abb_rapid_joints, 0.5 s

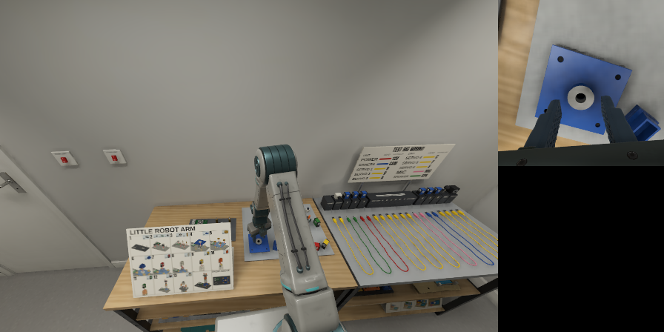R joints -5 47 -2 117 3 16 -19, 495 27 63, 0 0 -100, 34 -94 0, 44. Torso joints 589. Base. Camera 11 139 858, 81 -10 -57, -12 -99 0
MoveAbsJ [-5.1,46.7,-1.7,117.2,3.5,16.1,-19.2], vmax, fine, tool0;
g_MoveTo 44.3;
Set_torso [588.8];
Set_base [0.0,0.0,0.0];

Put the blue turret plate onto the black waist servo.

MoveAbsJ [-4.8,51.1,-1.3,115.9,3.5,13.0,-19.2], vmax, fine, tool0;
